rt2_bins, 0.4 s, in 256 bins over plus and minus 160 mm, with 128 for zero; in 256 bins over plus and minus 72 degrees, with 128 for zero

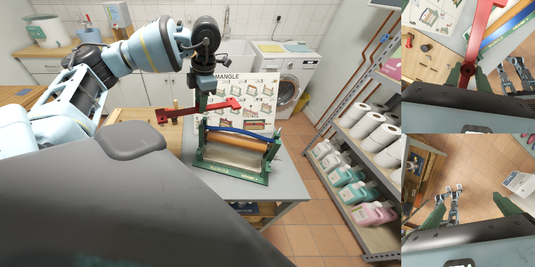R 307 -344 328, -1 0 -100, 0 -100 0, 110. L 432 360 273, -1 8 -100, -43 -90 -6, 34. Base. Head 45 46. Camera 125 57 575, 50 49 -72, 70 -71 0

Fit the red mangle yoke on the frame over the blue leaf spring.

0 128 128 128 128 128 128 0 164 63 130 122 128 87 199 128 128 128 128 128
